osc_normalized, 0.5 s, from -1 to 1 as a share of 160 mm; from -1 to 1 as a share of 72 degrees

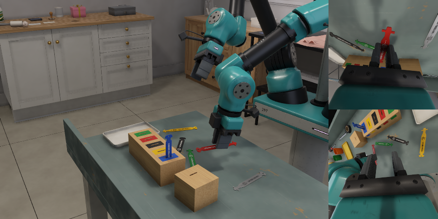R 683 -43 238, 62 14 -78, -30 -87 -40, 42. L 732 114 74, 10 -15 -98, 35 93 -11, 17. Camera 1417 755 571, -55 -74 -39, -80 60 -1

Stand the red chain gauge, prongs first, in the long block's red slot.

[0.085, 0.252, -0.107, -0.002, -0.006, 0.040, 0.12, -0.096, -0.215, 0.231, -0.408, -0.006, -0.381, 1.00]
